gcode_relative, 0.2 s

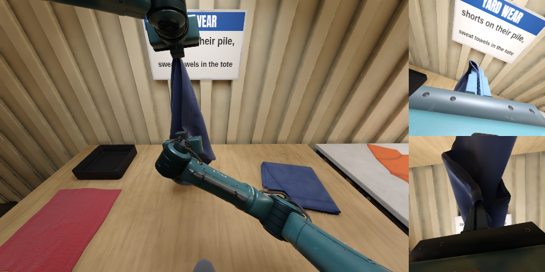R 539 56 1142, 93 -6 -35, 1 99 -15, 2. L 603 77 1424, 95 8 -30, 12 -99 11, 3. Base. Head 0 32. Camera 119 0 1421, 85 0 -53, 0 -100 0

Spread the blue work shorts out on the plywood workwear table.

T1 G91 G1 X1.6 Y-21.2 Z6.3 A-5.0 B1.8 C2.7 S0.7
T2 G91 G1 X-3.6 Y19.1 Z3.0 A-5.7 B3.1 C1.1 S0.0
